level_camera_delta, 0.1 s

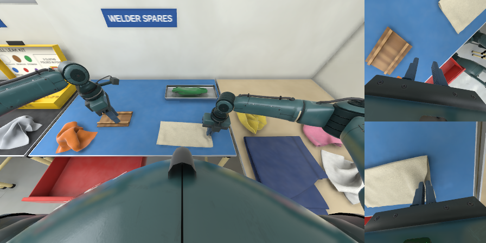R 136 511 333, -11 99 2, 99 11 -7, 5. L -288 400 342, 18 98 1, 49 -8 -87, 34. Base. Head 0 52. Camera 1336, 0 78 62, 100 0 0

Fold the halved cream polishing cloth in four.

R503500501500500500531 L500500500 B500500500
